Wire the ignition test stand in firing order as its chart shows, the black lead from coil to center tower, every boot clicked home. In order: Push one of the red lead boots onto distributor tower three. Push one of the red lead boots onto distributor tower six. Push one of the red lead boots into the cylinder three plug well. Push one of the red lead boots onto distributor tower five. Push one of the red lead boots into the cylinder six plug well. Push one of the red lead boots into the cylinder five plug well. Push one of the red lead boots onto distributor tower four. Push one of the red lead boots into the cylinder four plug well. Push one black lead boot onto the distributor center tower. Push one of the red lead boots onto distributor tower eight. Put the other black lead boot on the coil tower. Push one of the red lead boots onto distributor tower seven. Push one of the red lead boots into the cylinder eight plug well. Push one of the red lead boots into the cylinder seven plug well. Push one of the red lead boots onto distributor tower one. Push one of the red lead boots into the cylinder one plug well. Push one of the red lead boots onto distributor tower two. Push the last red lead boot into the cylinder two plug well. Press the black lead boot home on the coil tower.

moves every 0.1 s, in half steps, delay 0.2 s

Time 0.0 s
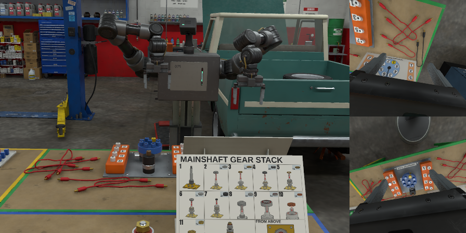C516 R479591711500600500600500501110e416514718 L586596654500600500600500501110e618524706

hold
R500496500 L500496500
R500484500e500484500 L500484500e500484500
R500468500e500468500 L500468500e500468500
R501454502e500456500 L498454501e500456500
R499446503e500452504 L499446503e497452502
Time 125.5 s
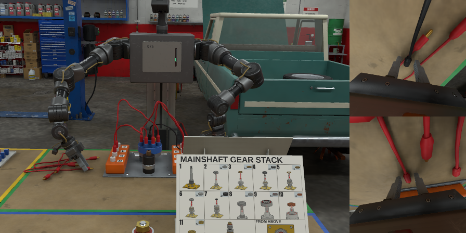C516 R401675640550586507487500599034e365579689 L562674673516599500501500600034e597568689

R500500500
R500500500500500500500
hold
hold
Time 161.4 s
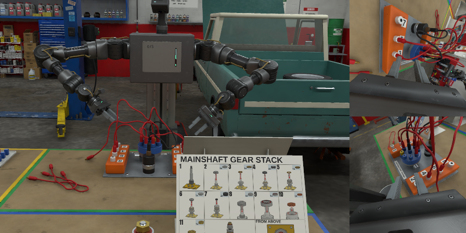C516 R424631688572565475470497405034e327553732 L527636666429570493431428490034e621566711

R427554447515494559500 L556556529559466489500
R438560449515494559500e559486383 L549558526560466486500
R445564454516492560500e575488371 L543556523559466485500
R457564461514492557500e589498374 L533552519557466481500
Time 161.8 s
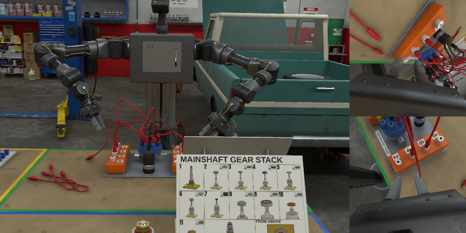C516 R408642678540591486476496403034e335550714 L540647673433574508436448444034e621568712

R467560469514494553500e597504383 L526550515554466481500
R479552478512496542500e587512408 L521542511545472481500
R486548485506496529500 L515538509534478483500
R493540493503498517500 L510532508521486489500
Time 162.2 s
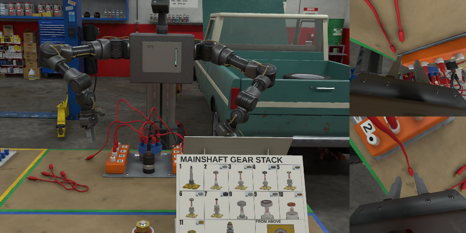C516 R399655671504600498482499402034e353551691 L547658677438575523450485415034e616573707

R496530498 L504528507
R497516499 L502516503502500499500
hold
hold
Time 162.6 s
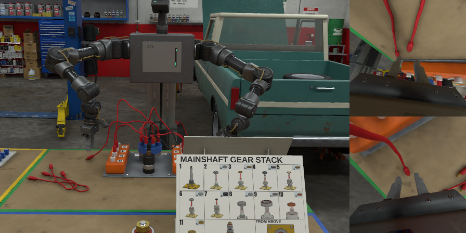C516 R398663670494600501483500401034e358555687 L549664678441576528457500410034e613576705

hold
hold
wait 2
R499514503499490498500 L499508498496498490500
R500528504499482498500 L497514499491494482500
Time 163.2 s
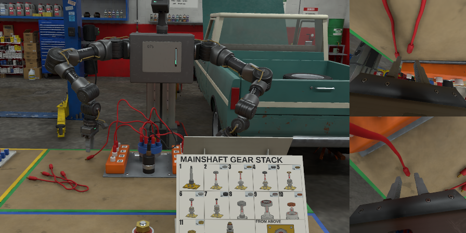C516 R398663670494600501483500401034e358555687 L549665678441576528456500410034e613576705

R500536504499486498500 L498518501489492479500
R499536503 L498518501491494478500
R499530503 L500526500
R500522500 L499534498497498495500
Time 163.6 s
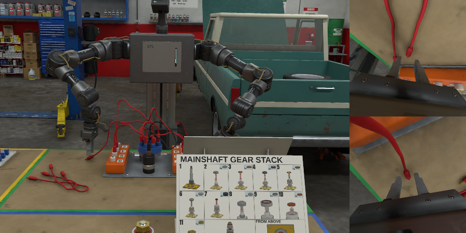C516 R398670670495600500492500400034e359560687 L549668678452585521460500408034e613576706

R502514499 L500534500
L500524500500500500500
L501512502
hold
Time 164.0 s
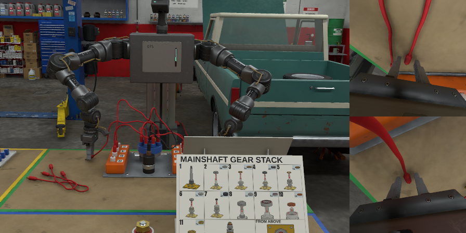C516 R398673670495600500492499400034e359562687 L548675678454586520461500408034e611579705

hold
R500498500500500500466 L500500500500500500466
hold
R500500500
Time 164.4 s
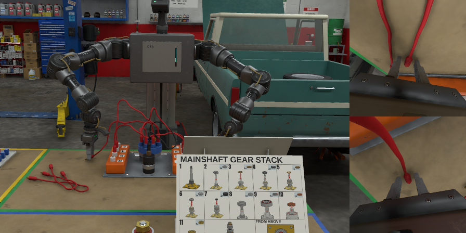C516 R398673670495600500492499400032e359562687 L548675678454586520461500408034e611580705

hold
hold
hold
R498498501 L500498500
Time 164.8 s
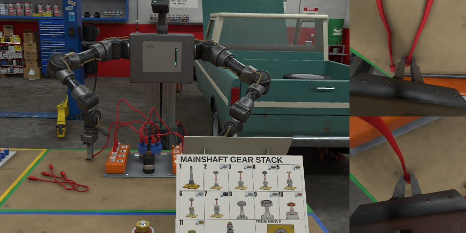C516 R398673670495600500492499400015e359562687 L548675678454586520461500408015e611580705

R500488500 L500486500e505486497
R500474500 L500472500
R500460500 L500460500
R500456500 L500456500
R500470500 L500470500
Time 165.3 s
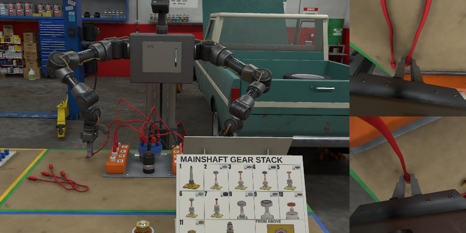C516 R398668670495600500492499400015e358559688 L549670678454586520461500408015e613576705

hold
hold
hold
R500500500
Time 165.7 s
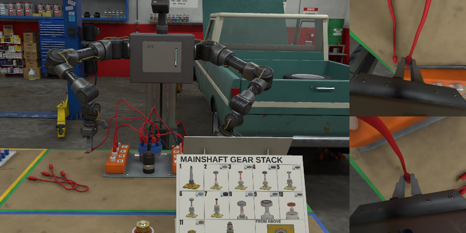C516 R398664670495600500492499400015e357556688 L549666678454586520461500408015e614574705

L499496503
R500492500 L501480502
R500486500 L502462499
R500480500 L505442497
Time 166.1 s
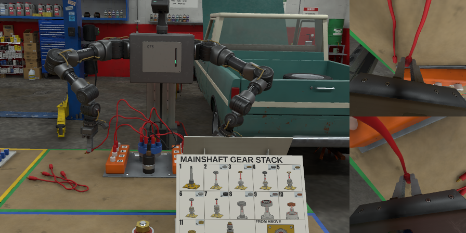C516 R398664670495600500492499400015e357556688 L549665678454586520461500408015e615573706

R500478500 L510424494
R502472499e502476496 L519406488498502504500
R502468499 L527394486494504509500
R503464498 L535388481485508521500
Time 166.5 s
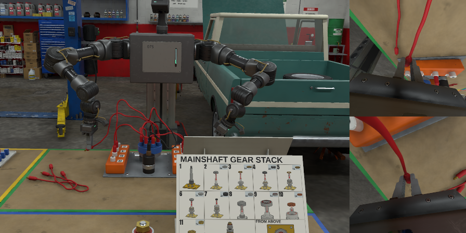C516 R398659670495600500492499400015e356552688 L551649676453586519461499408015e619565708

R503462498 L543388478477512531500
R505456497 L547388473469514538500e550454565
R506454494 L550390471464516541500
R506450491501502497500 L554392466460514541500
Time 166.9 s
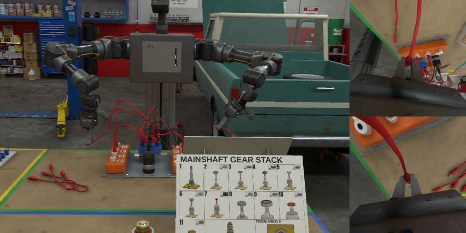C516 R399651669495600500492499400015e356547688 L559625672438578510456476413015e629554719

R507448489500502496500 L558394464456512539500
R508448490497502492500 L558398464457508536500
R510446486495504492500 L557396462454506536500
R511446484493506488500 L553398464453504534500
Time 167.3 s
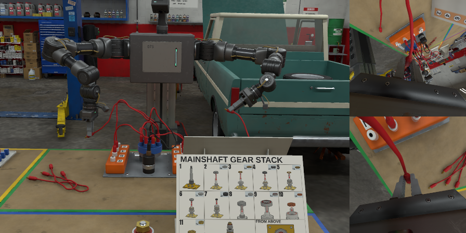C516 R400640667498600499491499400015e353541690 L571603664419558496461440430015e636550732

R514448482492508484500 L547404466454502531500
R516450481492508479500 L531418474455500530500
R518452479492508479500 L511440484461498524500
R518456477492508479500e476486529 L483462496475498516500
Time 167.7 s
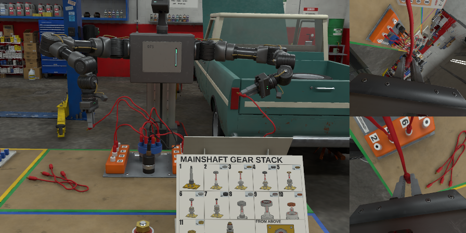C516 R403629663509599493485494401015e348536696 L581582658408534482477413456015e638549739

R521458473491508478500e479490527 L459480509484498508500
R523466472491508478500 L439500526481500500500
R522474475491510478500 L426518539471504492500
R520480476491510478500 L418538551457508484500
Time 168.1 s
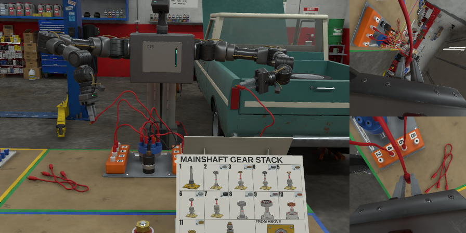C516 R408620658524596485478491403015e343534702 L573578660406524477483406472015e640551746

R520486476491508478500 L414550558444512478500
R521492477492508476500 L416558562439514474500
R519498481492508476500 L419562562435516472500
R516504481492508476500 L421566559437516471500
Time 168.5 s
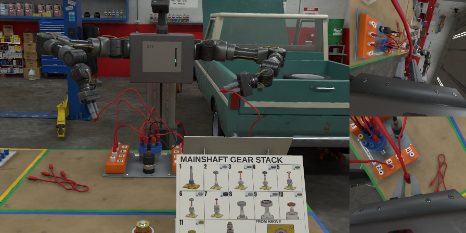C516 R413617653538590478470489405015e340538706 L555587671408529474468406510015e641552751

R516510481492508476500 L418568558437518471500
R515516479495506477500 L419570555439520470500e494522475
R515522479495506477500 L420568552439520470500
R517532475494508475500 L416568547439522470500
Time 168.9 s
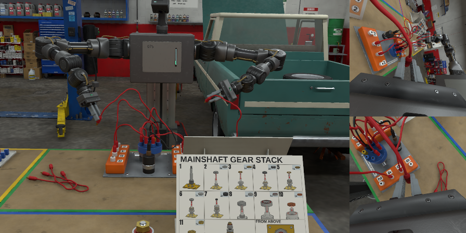C516 R416618649551581472463491407015e337543709 L538602684411535471454430554015e640556749

R519540474494508475500 L413570545440522469500
R517544475494506475500 L410566537442522470500
R517546475494506475500 L407564532444524471500
R517542478493506478500 L402562521456520475500
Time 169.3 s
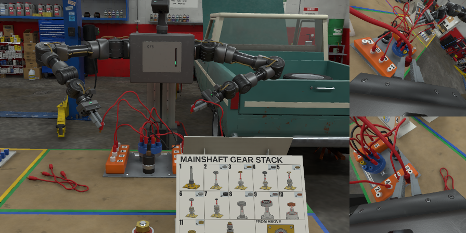C516 R420626643563570466458494410015e337552710 L520616693415541467454472584015e635570739

R518540479495506480500 L397556512470512481500
R519536481496504482500e515532486 L392548497484502489500
R521534485498502485500e518532484 L388538483494492494500e396598435
R519528486498502489500e517530485 L387528466501476494500e378600444
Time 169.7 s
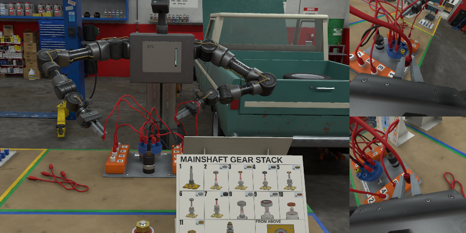C516 R424635639572558461454498411015e340560707 L498628695418545465460499592015e619592725

R519524486499502491500 L390520453505460492500e356612465
R517518485 L403508443503452493500e347616501
R517516489 L420504439504454495500e345612531
R518512491 L441506440502466496500e377576525
